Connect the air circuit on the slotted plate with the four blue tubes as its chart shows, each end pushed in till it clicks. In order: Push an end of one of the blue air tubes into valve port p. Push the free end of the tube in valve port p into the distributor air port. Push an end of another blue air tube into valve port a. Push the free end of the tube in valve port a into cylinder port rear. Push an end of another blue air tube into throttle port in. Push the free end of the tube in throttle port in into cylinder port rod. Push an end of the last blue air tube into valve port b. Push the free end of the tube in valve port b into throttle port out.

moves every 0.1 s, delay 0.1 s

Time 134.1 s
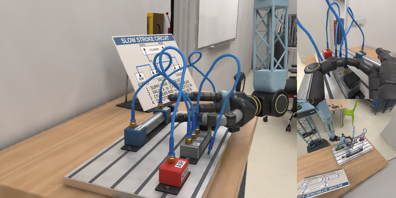C514 R532551426415500447447500585000t500487658i530595676m500510661r470595676e597436475

R500499500
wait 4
R500500501t500508495m500487492
R500501501t500501500m500499500
Rt500499500m500501500
hold
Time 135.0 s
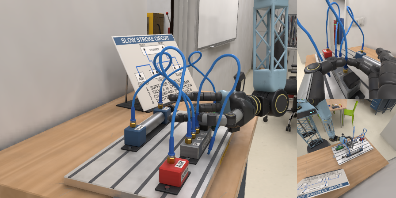C514 R532551426415500447447500585000t500486658i530595676m500510661r470595676e597436475

R501501500t500499500m500501500
R502500501t500498500i500502499m500502500r500502499
R505498503t500495500i500504498m500506500r500504498
R509496505t500494500i500516491m500507500r500516492
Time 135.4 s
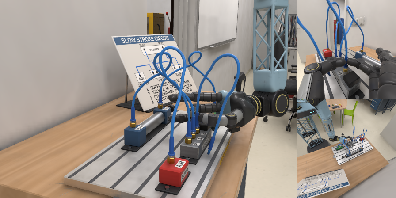C514 R533551426415500447447500585003t500485658i530595676m500511661r470595676e597436475

R516494506501501496500t500496500i500519489r500520489
R520493505503502490500i500519488m500503500r500516490
R519492501505505484500i500514490m500501499r500514490e513456513
R517492495507507478500i500509492m500500499r500510492e519447511
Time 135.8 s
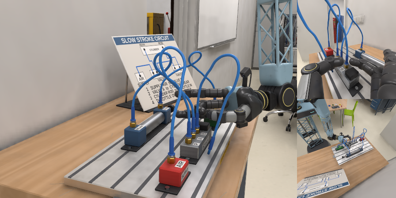C514 R537550428414504448448501586014t500480658i530612667m500518661r470612667e599430477

R516493490508510476500t500497500i500506495m500503499e525441493
R516493484508513476500t500493500m500507500r500502498e529445476
R516496480507516481500t500494500m500506500r500504496e527458464
R514498479506517487500e524472456
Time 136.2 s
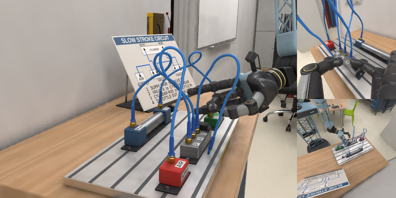C514 R545547425415538463463507593020t500478658i530625657m500521660r470621661e608408475

R514501479506518491500
R512503478506519496500r500503497
R511503478506520500500e510508450
R509506480506522505500e504522451
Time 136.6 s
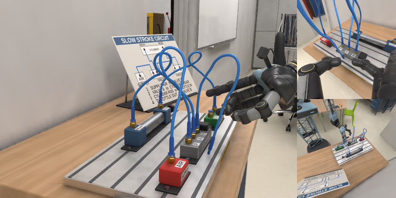C514 R550547418415551484485505599027t500474658i530625657m500524660r470621660e616401457

R507508482507524510500r500503497
R504510484508524514500
R501509486508524517500r500503497
R498509490507523519500r500503497
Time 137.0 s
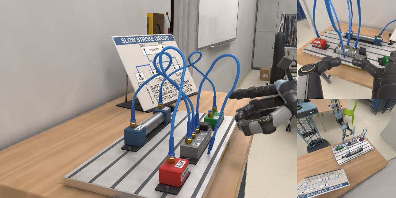C514 R554550410411541519520496598028t500473658i530624657m500524660r470619662e617413436

R496509491507521520500r500503497
R494510492506517519500r500503497
R492512494504513515500r500503497
R491510498503508510500
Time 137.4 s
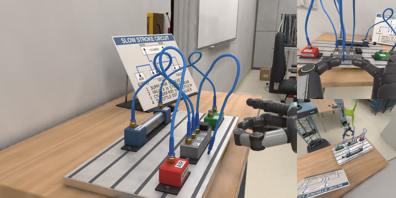C514 R552553407414515548548497588028t500473658i530624657m500524660r470617664e619436418

R492507502r500505496
R494503503501500502500
Rr500505496
Rr500505496
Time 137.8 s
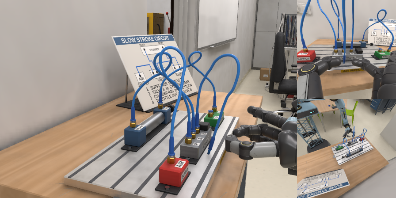C514 R549556407416506555555499584028t500473658i530624657m500524660r470619662e619446415

Rr500504496
hold
R500500501r500504496
Rr500503497
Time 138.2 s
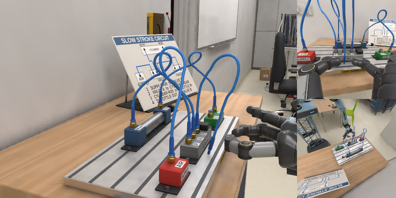C514 R549556407416506554554499584028t500473658i530624657m500524660r470621661e619446415

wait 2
R497500501t500504500m500496500r500505496
R494500502t500502499m500497499
R490500504499500500500t500506498i500497502m500491496r500502499
R488501506t500502500i500500499m500498500r500503497
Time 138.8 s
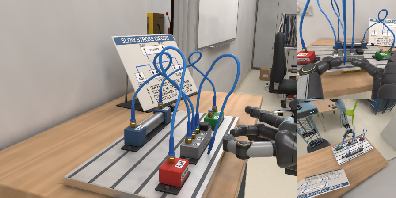C514 R548556408416506554554499584023t500475658i530624657m500522660r470622660e618447415

R487501508t500502499i500500499m500496499r500501499
R487501508t500505498i500495505m500492497r500496503
R488500507t500500501i500502499m500502502r500502499
R491500506m500502502
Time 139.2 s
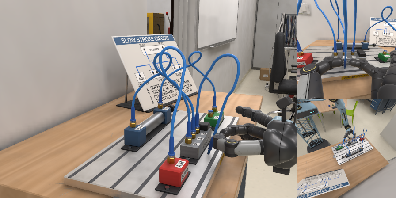C514 R542557410416506554554500584014t500479656i530623658m500516658r470622659e617447418

R494500504t500499501m500503502
R496500503t500501499i500499500m500497499r500499501
Rt500502500i500501499m500500501r500501499
Ri500502498
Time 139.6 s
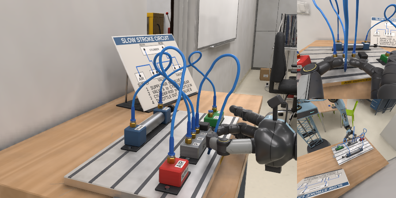C514 R539557412416506554554500584015t500479657i530623658m500517659r470624658e616447419

Rm500500501
Rt500504500i500503497m500496500
Rt500505500m500495500
Rm500495500
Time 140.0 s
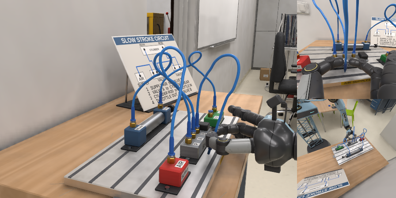C514 R539557412416506554554500584010t500482658i530622660m500515660r470625657e616447419

Rt500504500m500495500
Rt500504500m500495500
Rt500504500m500495500
Rt500505499m500494499
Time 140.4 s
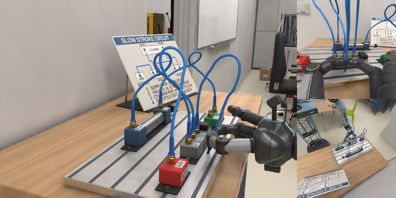C514 R539557412416506554554500584003t500485659i530621660m500511661r470625657e616447419

Rt500506496i500502498m500490494r500497503
Rt500512492i500499501m500481487r500493506
Rt500516489i500495504m500474481r500493506
Rt500512492i500492506m500479487r500492506
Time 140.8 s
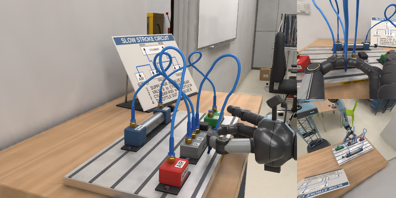C514 R539557412416506554554500584000t500487658i530619662m500509660r470621660e616447419

Rt500508495i500491507m500486492r500492506
Rt500506497i500492506m500489494r500492506
Ri500493505m500488494r500492505
Rt500507496i500497502r500492505
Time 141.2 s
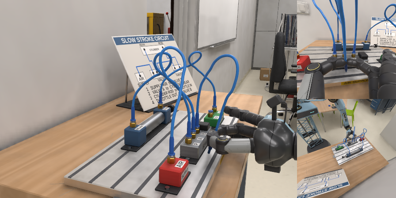C514 R539557412416506554554500584000t500487657i530610669m500509660r470611667e616447419

Rt500508496m500487493r500492505
Rr500492505
Rm500486492r500492504
Rt500509495
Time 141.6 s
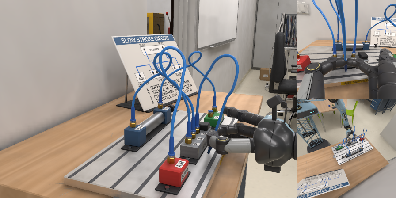C514 R539557412416506554554500584000t500487658i530606672m500509660r470602673e616447419

Rm500485491
Rr500497501
hold
Rt500510495m500484491
hold
Rt500510494m500484490
Rm500483490
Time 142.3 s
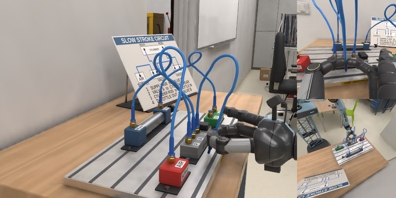C514 R539557412416506554554500584000t500487658i530606672m500509660r470595676e616447419

hold
Rt500511494m500482489
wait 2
Rt500511493m500481488
hold
Rt500512493
Rm500480487
hold
Rt500512492
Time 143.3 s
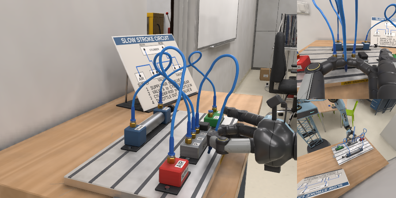C514 R539557412416506554554500584000t500487658i530606672m500509660r470595676e616447419

Rt500513492m500479486
hold
Rm500478486
Rm500478485
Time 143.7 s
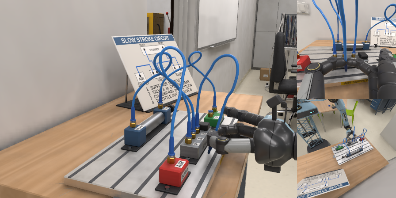C514 R539557412416506554554500584000t500487657i530606672m500509660r470595676e616447419

Rt500514492m500477485
Rt500514491
R500496500m500477484
R500490500
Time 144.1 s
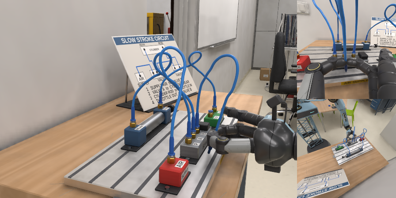C514 R539557412416506554554500584000t500487657i530606672m500508660r470595676e616447419

R500482501
R501475502499501500500
R505470508497502500500
R510467515495502499500
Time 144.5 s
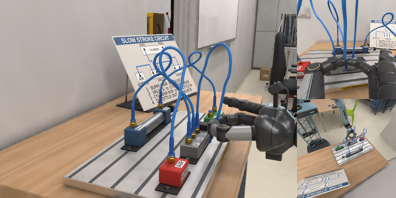C514 R540549413417507555555500584000t500487657i530606672m500508660r470595676e616441421

R511472526494503498500
R509481536493505497500
R506489542493505496500
R506490543494505495500
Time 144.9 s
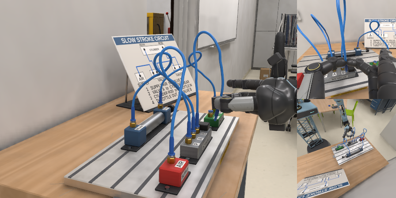C514 R544539425419515557559506581000t500488657i530606672m500508660r470595676e616425429

R509489543494505495500
R511489542494505494500
R511491542493506493500
R509492542492506492500
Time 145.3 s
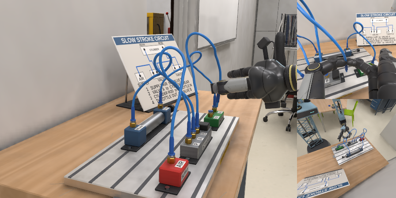C514 R548535443425526560564508576000t500488657i530606672m500508660r470595676e615412443

R504496541493506492500
R499499540494505493500
R495504533496503496500
R492507525498502498500
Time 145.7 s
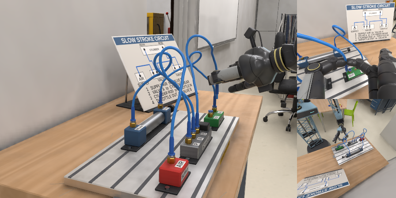C514 R549534460432539562570509571000t500488657i530606672m500508660r470595676e615402458

R493510514
R496509507
R499506502
hold
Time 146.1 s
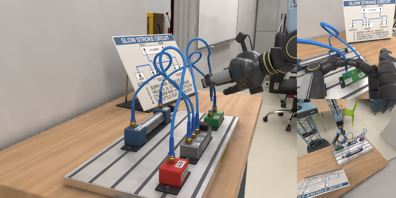C514 R547538465433540563571509570000t500488657i530606672m500508660r470595676e613403462

hold
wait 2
R502503498501500502500
R503506497503500504500
R503508497503500504500
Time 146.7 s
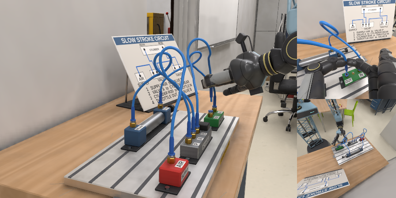C514 R547538465433539563571509570000t500488657i530606672m500508660r470595676e613404461

R502507498503500503500
R502507500502500503500
R501507500
R500507500
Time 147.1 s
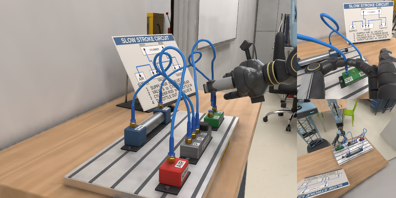C514 R548541464431534564570510570000t500488657i530606672m500508660r470595676e611410457

R499505501
R499505501
R499505501
R499505501
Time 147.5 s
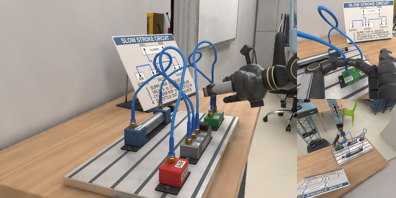C514 R547544464431533564570510570000t500488657i530606672m500508660r470595676e610413456

R500504501
hold
hold
hold
